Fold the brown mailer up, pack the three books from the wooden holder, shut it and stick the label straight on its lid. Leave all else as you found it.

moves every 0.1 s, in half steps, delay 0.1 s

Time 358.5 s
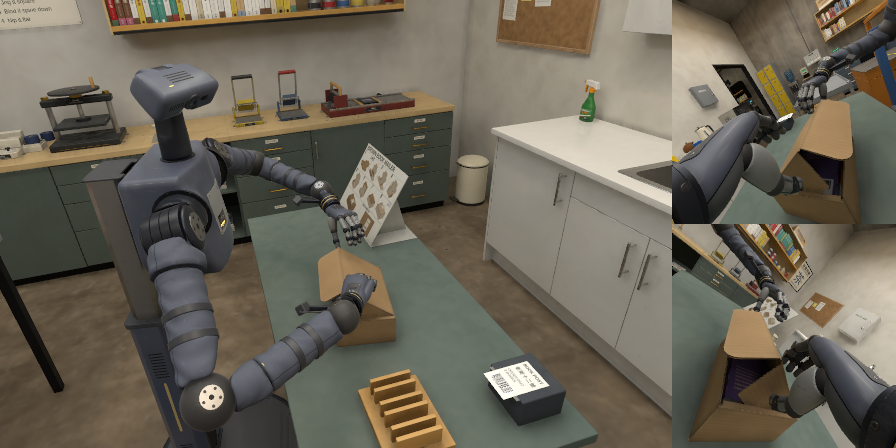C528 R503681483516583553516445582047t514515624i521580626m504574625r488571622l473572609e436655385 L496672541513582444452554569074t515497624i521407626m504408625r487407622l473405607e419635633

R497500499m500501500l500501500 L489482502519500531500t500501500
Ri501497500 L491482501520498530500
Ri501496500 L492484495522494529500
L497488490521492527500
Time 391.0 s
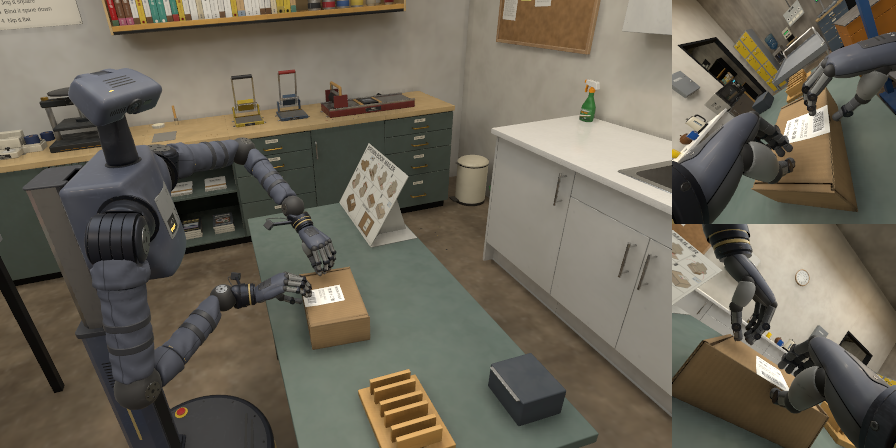C528 R464693507575564514563423512032t515523625i521570626m504570625r487570622l473573609e381686422 L476690530518594471449534579007t515466624i521444626m504444626r487445622l473442609e411621622

L495534487t500496500m500504499l500504500
L499532494t500496500
L497526499t500498501m500502500
Lt500500501
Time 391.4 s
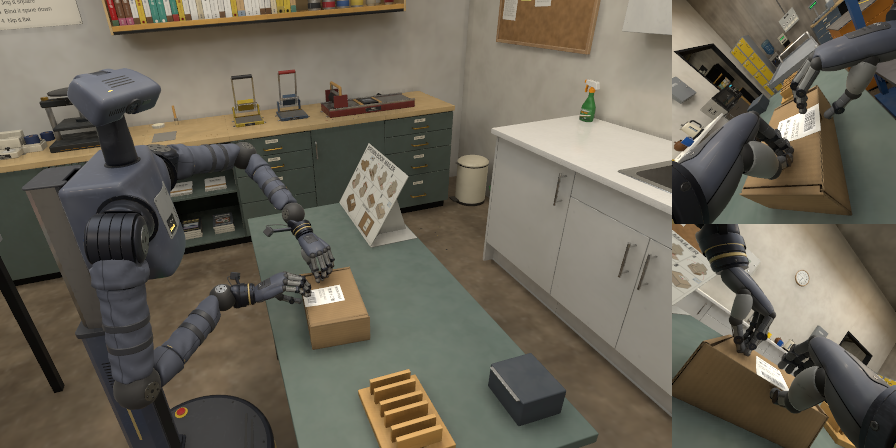C528 R464693507575564514563423512032t515523625i521570626m504570625r487570622l473573609e381686422 L475694528519594470452535581000t515457623i521447626m504449625r487449622l473447609e413625620

Lt501501501i500503499m499500500
Lt501495498i499508497m500503498
Lt502485493i499514494m501506497
L501520495t504475487i498520491m501509495
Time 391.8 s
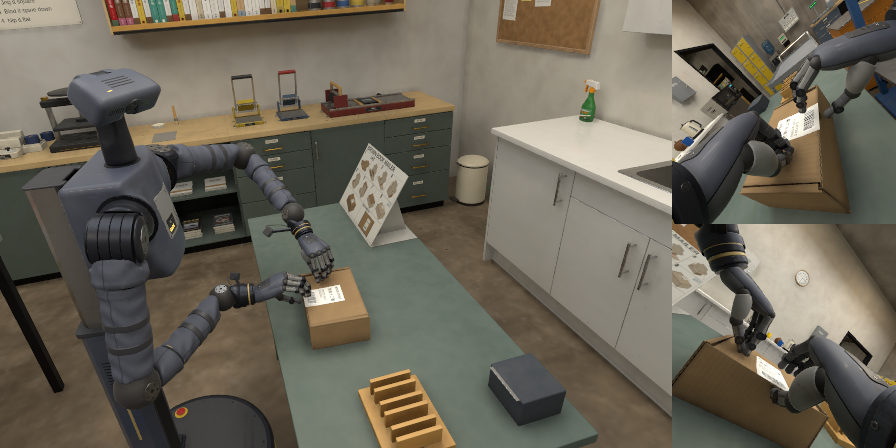C528 R464693507575564514563423512032t515523625i521570626m504570625r487570622l473573609e381686422 L475694528518594470452535581000t515455622i521447626m504449625r487449622l473447609e412625620

R506500499 Lt504476487
R508502498
Lm501506498
hold
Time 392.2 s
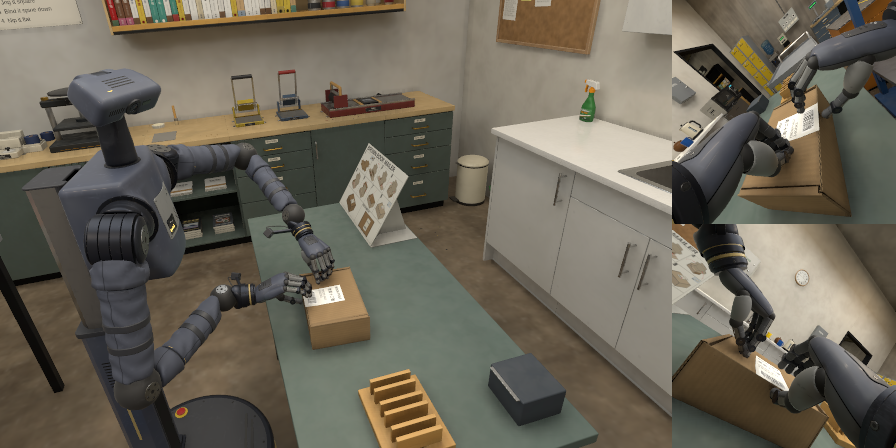C528 R465693507575564514563423512032t515523625i521570626m504570625r487570622l473573609e381686422 L475695528519594470452535581000t514452621i521447626m504452623r487449622l473447609e413625619

hold
R504500502 Li498520491
R508498505
R510496505
R509496504
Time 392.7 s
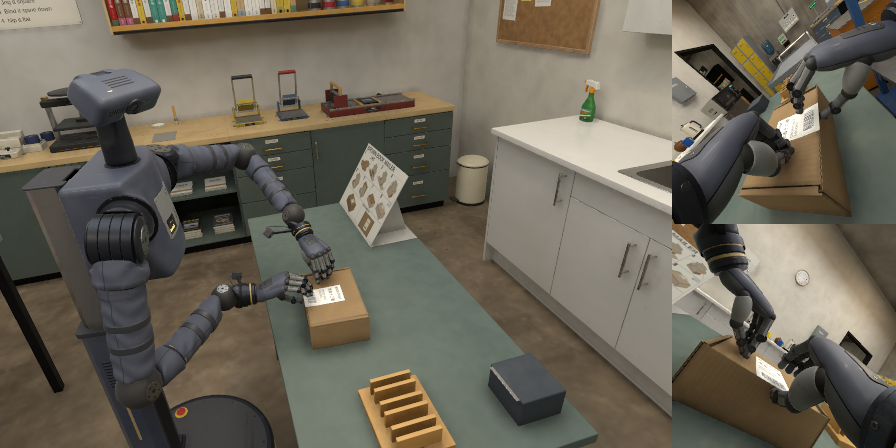C528 R466693507575564514563423512032t515523625i521570626m504570625r487570622l473573609e381686423 L475695528519594470452535581000t515452621i522448626m504452623r487449622l473447609e413625619

R507494503
R504490502
R503490501
R503492501
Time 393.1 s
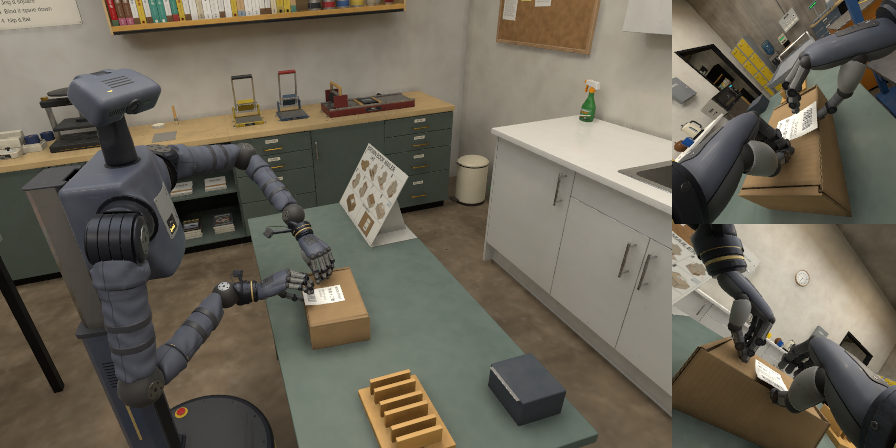C528 R466691508575564514563423512032t515523625i521570626m504570625r487570622l473573609e382686424 L475695528519594470452535581000t515452621i522448626m504452623r487449622l473447609e413625619

R503494501
hold
hold
hold
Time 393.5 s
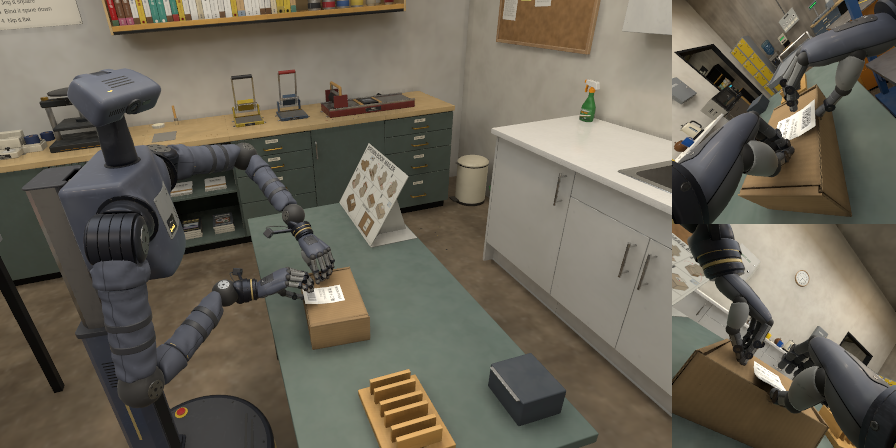C528 R466690508575564514563423512032t515523625i521570626m504570625r487570622l473573609e382686424 L475695528519594470452535581000t515452621i522448626m504452623r487449622l473447609e413625619

hold
hold
R501502502
hold
hold
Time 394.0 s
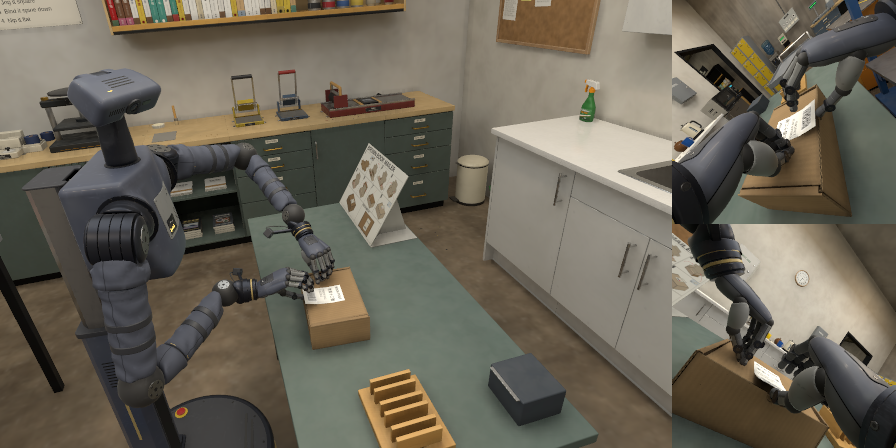C528 R466690508575564514563423512032t515523625i521570626m504570625r487570622l473573609e382686424 L475695528519594470452535581000t515452621i522448626m504452623r487449622l473447609e413625619

hold
R506498499
R509496499e511498496
R512496500
R512498500
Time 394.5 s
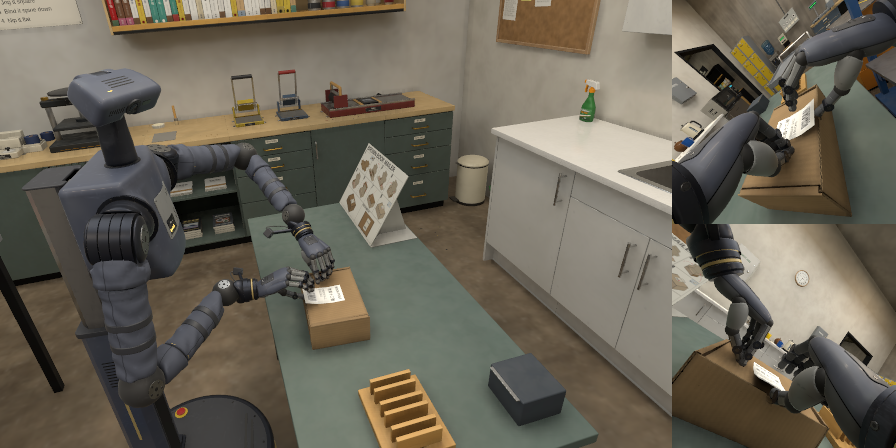C528 R467690508575564514563423512032t515523625i521570626m504570625r487570622l473573609e383686424 L475695528519594470452535581000t515452621i522448626m504452623r487449622l473447609e413625619

R512498500
R513500502
R514502503
R513502502
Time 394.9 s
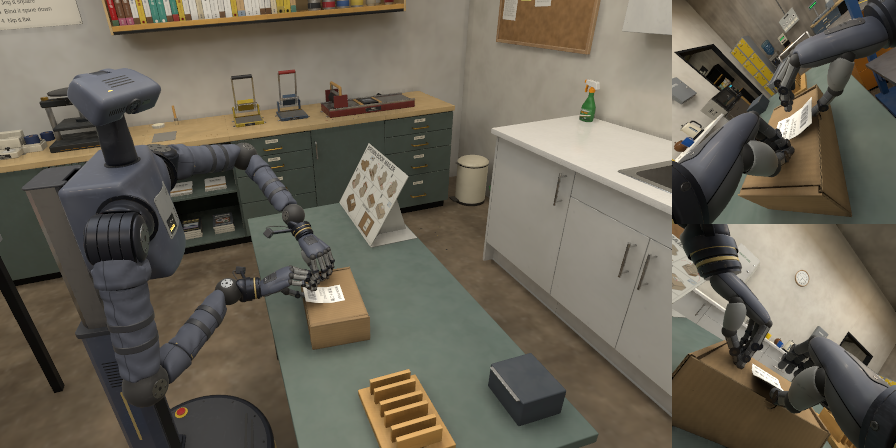C528 R469689508575564514563423512032t515523625i521570626m504570625r487570622l473573609e385686424 L476695528519594470452535581000t515452621i522448626m504452623r487449622l473447609e413625619

hold
hold
hold
R501502502501500497500t500504500i500498500m500499500r500498500l500498500
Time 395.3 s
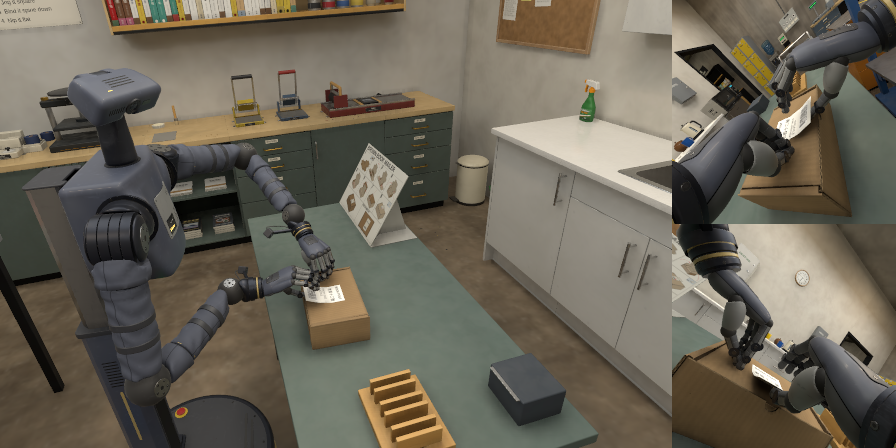C528 R470689508575564514563423512032t515523625i521570626m504570625r487570622l473573609e386686425 L476695528519594470452535581000t515452621i522448626m504452623r487449622l473447609e413625619

R498504501500500493500t500508498i500496499m500498499r500497500l500496500
R497506499501500490500t500502500i500499500m500499500
R497506499502500492500t500504499i500497500m500498500r500496500l500496500
R498506501502500492500t500500501m500498500
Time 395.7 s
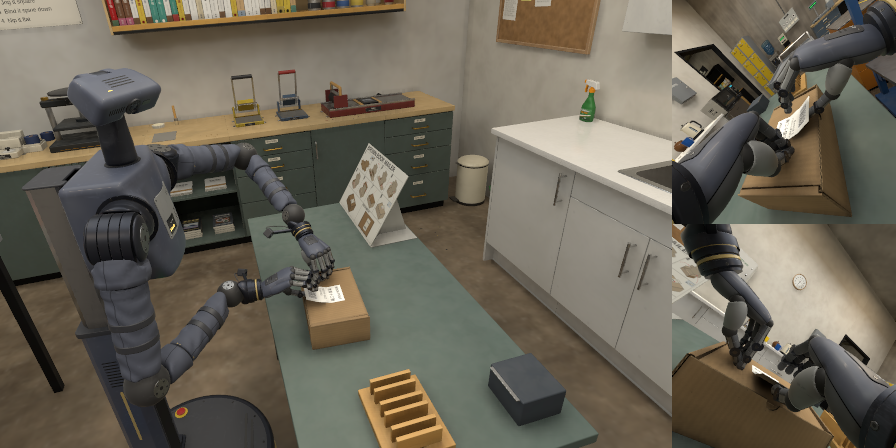C528 R470690508578560515559420511024t515529624i521567625m504569625r487568622l473569609e385686424 L476695528519594470452535581000t515452621i522448626m504452623r487449622l473447609e413625619

R500506500502500492500t500501500i500499500m500499500r500496500l500496500
R500506500501500490500t500505499i500497499m500499500
R499506498501500490500t500504500i500495500m500496500r500497500l500497500
R497506499502500492500i500496500
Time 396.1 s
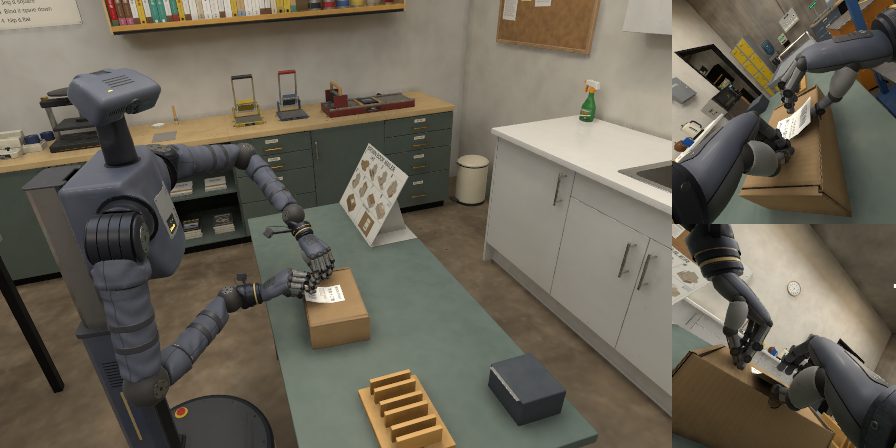C528 R469690508582555515554416510021t515530624i521565625m504567625r487563622l473565609e385686423 L476695528519594470452535581000t515452621i522448626m504452623r487449622l473447609e413625619

R498504501502500492500m500495500
Rm500499500
Rt500505498i500497499m500499499
R502502499t500501500i500499500m499500500
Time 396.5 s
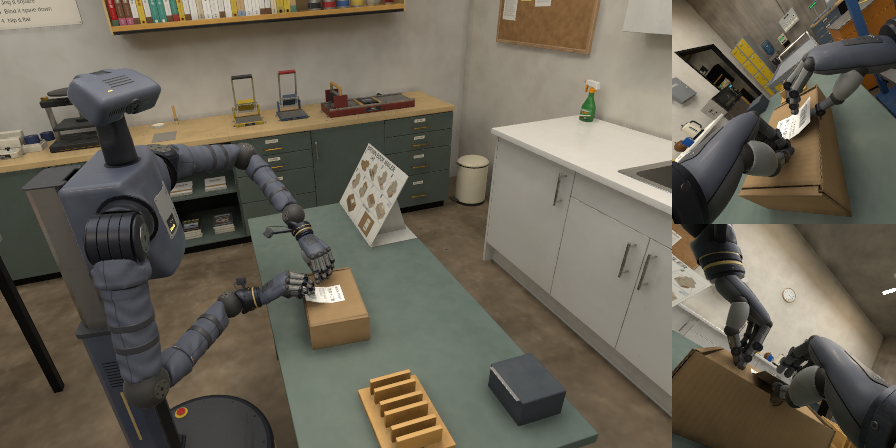C528 R469691508585550516549413509014t515533624i521561625m504562625r487561622l473564609e386686423 L476695528519594470452535581000t515452621i522448626m504452623r487449622l473447609e413625619

Rt500504499i500498500m500499500r500495500l500495500
Rt499501501i500497501m500497501r500494500
Rt500502501m500496501r500494500l500494500
Rt500502501i500495500m500495500r500494500l500494500
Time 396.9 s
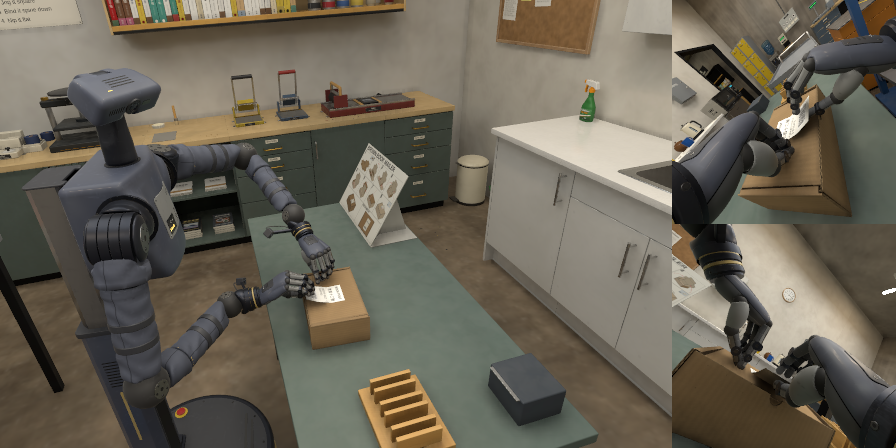C528 R469691508585550516549413509009t515536624i521559625m504561625r487558622l473560610e386686423 L476695528519594470452535581000t515452621i522448626m504452623r487449622l473447609e413625619

Rt500504500i500494500m500494500r500495500l500494500
Rt500505500i500494500m500494500
Rt500505500m500495500
Rt500502499i500497499m500500499r500497500l500497500
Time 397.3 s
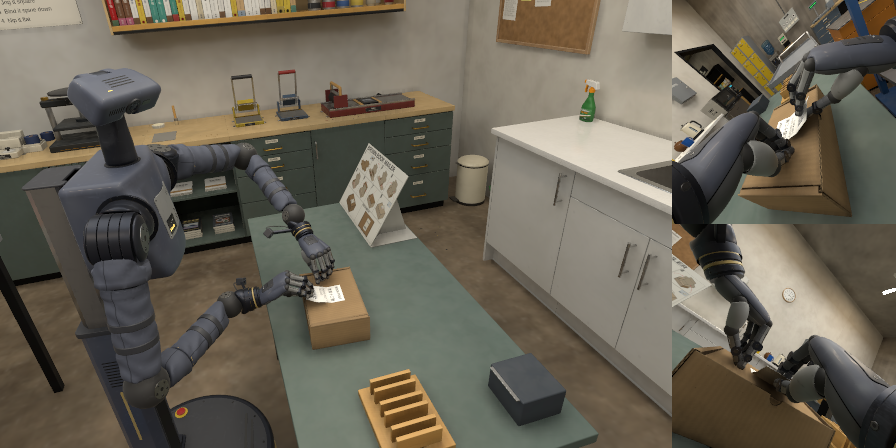C528 R468691508585550516549413509000t515539625i521553626m504555626r487551622l473553610e386686423 L476695528519594470452535581000t515452621i522448626m504452623r487449622l473447609e413625619

Rt500506497i500495498m500500499
Rt501509496i500494497m500499498
hold
Ri499494498m500498500r500498499l500499500
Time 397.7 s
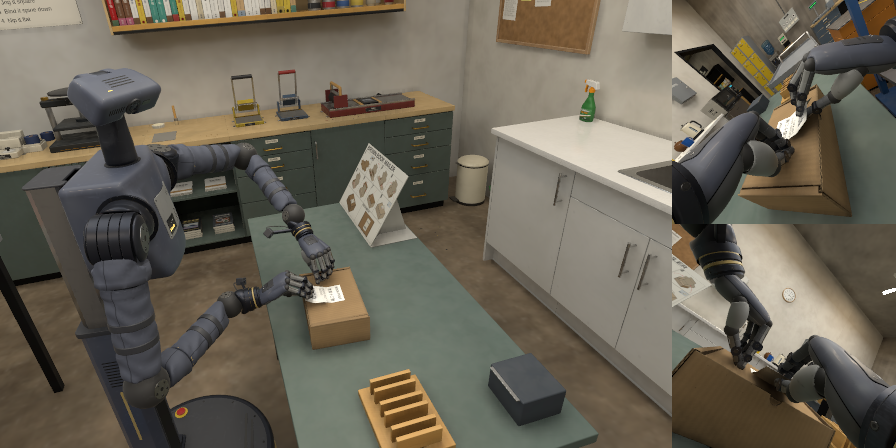C528 R469691508585550516549413509000t515540624i521552626m504554625r487549622l473550610e386686423 L476695528519594470452535581000t515452621i522448626m504452623r487449622l473447609e413625619

hold
hold
Rm501498499
hold
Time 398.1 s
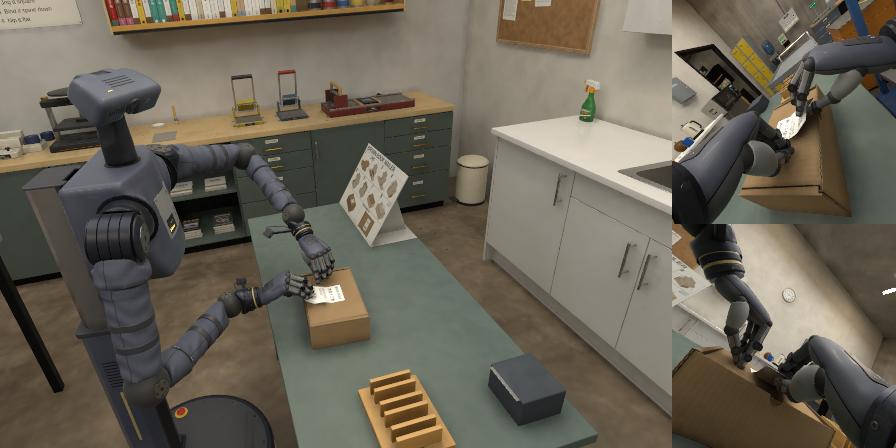C528 R469691508585550516549413509000t515541624i521552626m504553625r487547621l473549610e386686423 L476695528519594470452535581000t515452621i522448626m504452623r487449622l473447609e413625619

hold
R503498501
R505496501
R508492502
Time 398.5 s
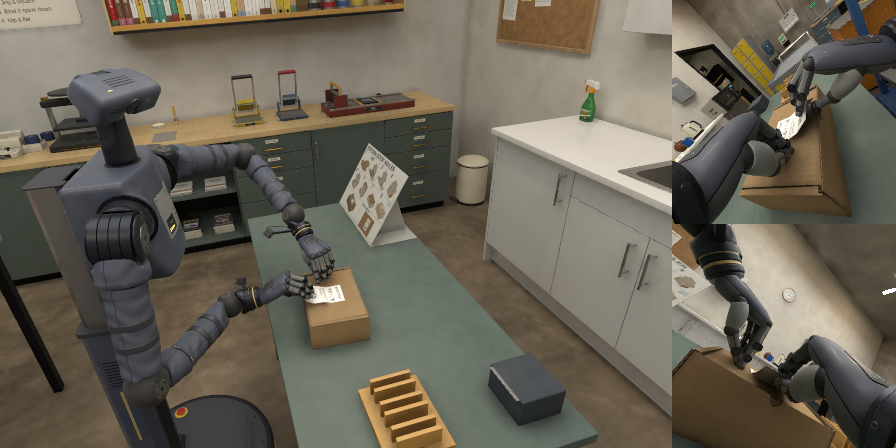C528 R469691508585550516549413509000t515541624i521552626m504553625r487547621l473549610e386686423 L476695528519594470452535581000t515452621i522448626m504452623r487449622l473447609e413625619

R508490502
R510490501
R510492501
R510492501
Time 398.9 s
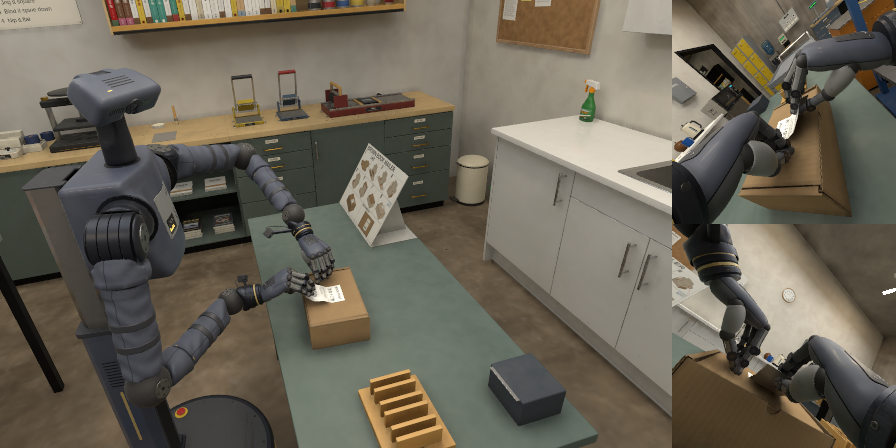C528 R470688509585550516549413509000t515541624i521552626m504553625r487547621l473549610e386686423 L476695528519594470452535581000t515452621i522448626m504452623r487449622l473447609e413625619

R510492501
R510492501
R510492501
R510492501
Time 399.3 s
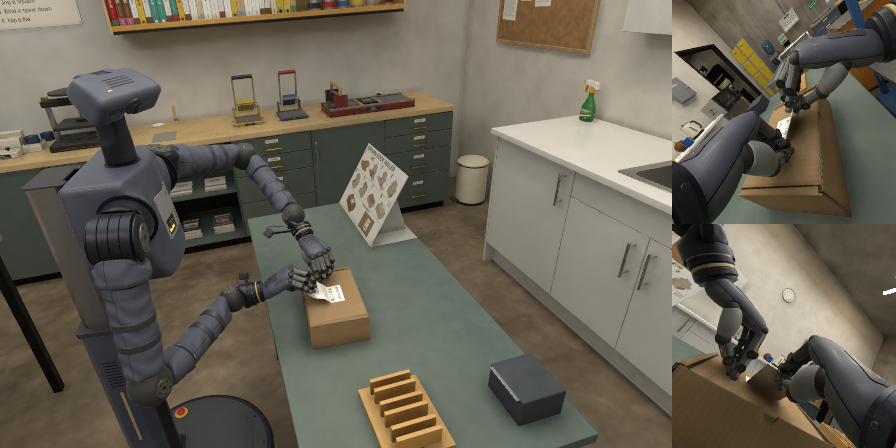C528 R471686509585550516549413509000t515541624i521552626m504553625r487547621l473549610e387686424 L476695528519594470452535581000t515452621i522448626m504452623r487449622l473447609e413625619

R510492501
R508490502
R507490500t501507498m500497498
R507490500
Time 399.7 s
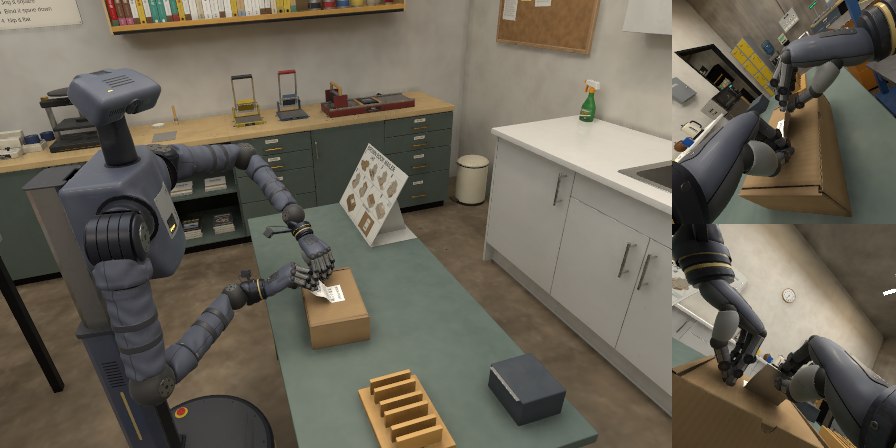C528 R473685509585550516549413509000t515540624i521552626m505553625r487547621l473549610e388686425 L476695528519594470452535581000t515452621i522448626m504452623r487449622l473447609e413625619

R507490500
R507490500
R507488500
R508492502
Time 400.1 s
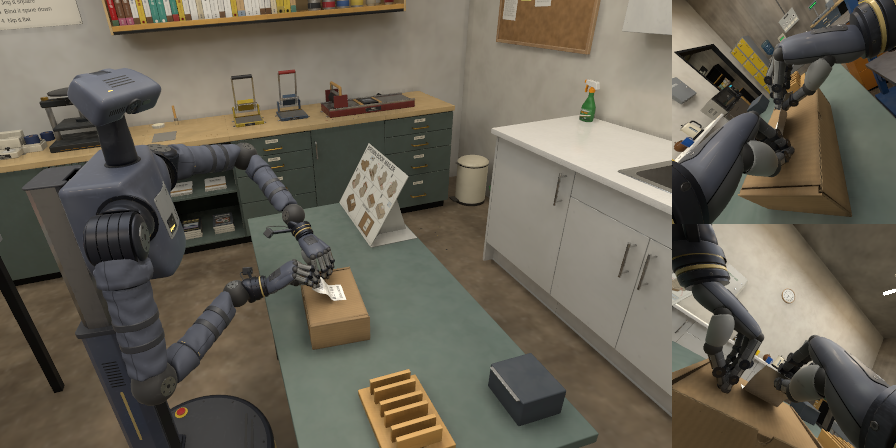C528 R474682509585550516549413509000t516540624i521551626m504552624r487547621l473549610e389686425 L476695528519594470452535581000t515452621i522448626m504452623r487449622l473447609e413625619

R508492502
R508492502
R508492502
R508492502
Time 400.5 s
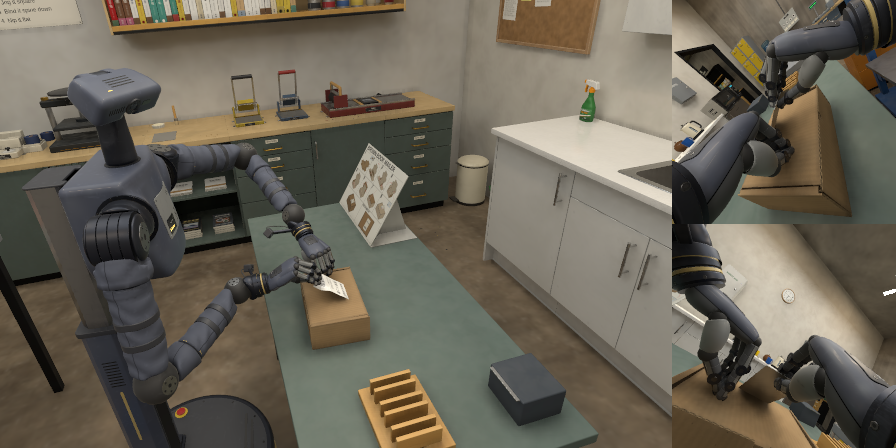C528 R476680510585550516549413509000t516540624i521551626m504552624r487547621l473549610e390686426 L476695528519594470452535581000t515452621i522448626m504452623r487449622l473447609e413625619

R507492500
R507492500
R508490502
R508490502
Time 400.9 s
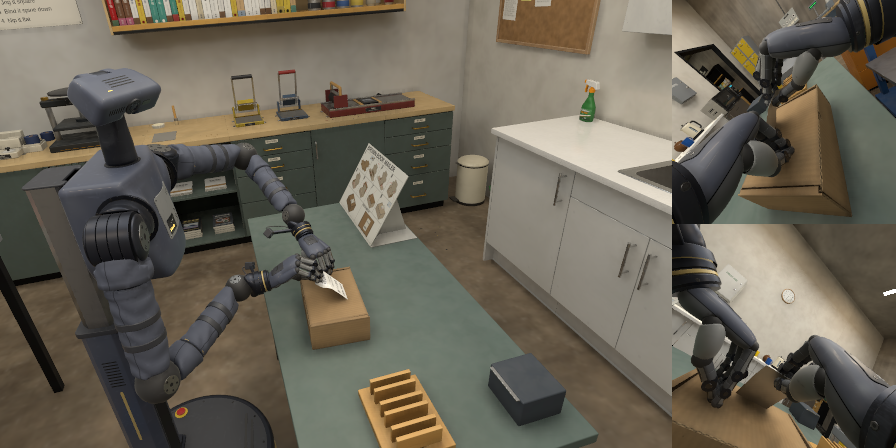C528 R477678510585550516549413509000t516540624i521551626m504552624r487547621l473549610e390686426 L476695528519594470452535581000t515452621i522448626m504452623r487449622l473447609e413625619

R507492500
R507492500
R507490500
R507490500
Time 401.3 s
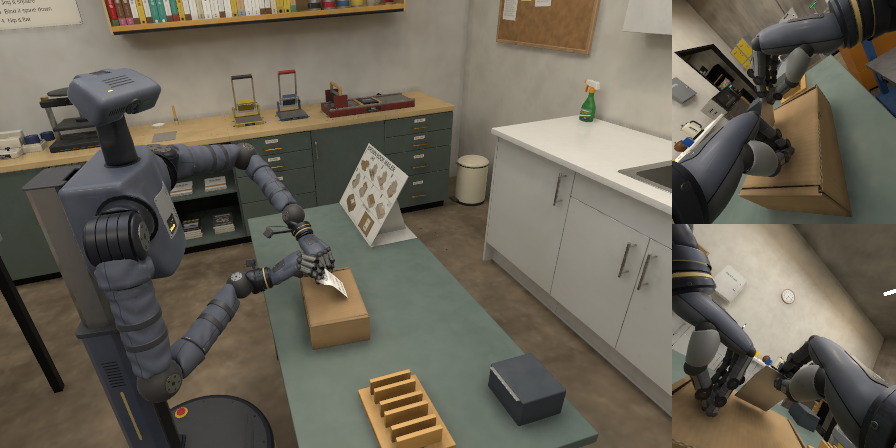C528 R478676510585550516549413509000t516540624i521551626m504552624r487547621l473549610e391687427 L476695528519594470452535581000t515452621i522448626m504452623r487449622l473447609e413625619

R507490500
R505492501
hold
hold
